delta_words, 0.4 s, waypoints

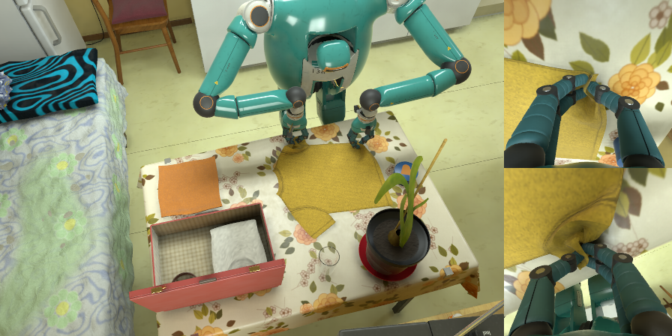R 94 1274 957, 0 100 -1, -97 0 25, 0, tips 0 -13 144, 12 -1 145, -12 0 145. L 339 1272 931, 0 100 -2, 98 1 18, 0, tips 0 7 145, 12 -8 147, -12 -7 146. Base. Camera 1290, -4 84 55, 100 5 0

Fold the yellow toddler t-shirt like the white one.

R right 1 down 2 tipaway 0t500528484i500480488m500481488 L left 1 down 3 tipaway 0t500471481i500526486m500524487 B500500500
